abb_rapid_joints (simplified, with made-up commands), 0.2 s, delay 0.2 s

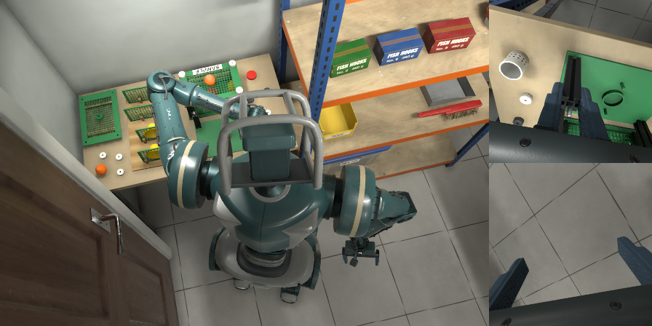R joints 22 34 -124 57 -131 32 -110, 56 -375 435, -29 -25 -92, -7 97 -24, 110. L joints 82 32 -101 132 63 -92 124, 332 103 890, 24 10 -97, -39 92 0, 19. Torso joints 395. Base. Camera -313 -57 2205, 37 12 -92, 19 -98 -5
T_ROB_R: MoveAbsJ [22.3,34.0,-123.6,56.9,-131.2,32.2,-109.7], v10, fine, tool0;
T_ROB_R: g_MoveTo 110.0;
T_ROB_L: MoveAbsJ [82.3,32.2,-100.7,131.6,62.8,-92.0,124.4], v10, fine, tool0;
T_ROB_L: g_MoveTo 19.5;
Set_torso [395.1];
Set_base [0.0,0.0,0.0];

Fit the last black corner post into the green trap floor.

T_ROB_R: MoveAbsJ [22.3,34.0,-123.6,56.9,-131.1,32.2,-109.8], v10, fine, tool0;
T_ROB_L: MoveAbsJ [81.9,31.9,-101.0,131.4,62.2,-91.8,124.6], v10, fine, tool0;
T_ROB_L: g_MoveTo 30.5;
Set_base [-0.2,0.0,0.0];
